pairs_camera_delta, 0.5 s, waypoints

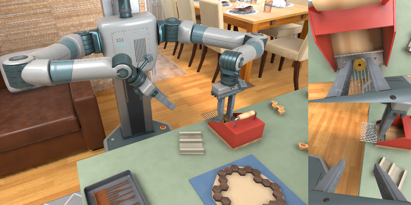R 55 -3 932, 64 47 61, 39 48 -78, 70. L 306 60 983, 7 83 55, -90 29 -31, 37. Camera 653, -7 -84 -55

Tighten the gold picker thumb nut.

R: position x=-1 y=-1 z=-1 rotation rx=-0.2 ry=+0.3 rz=-0.2 | L: position x=+0 y=+0 z=+0 rotation rx=-5.2 ry=-58.9 rz=-38.7
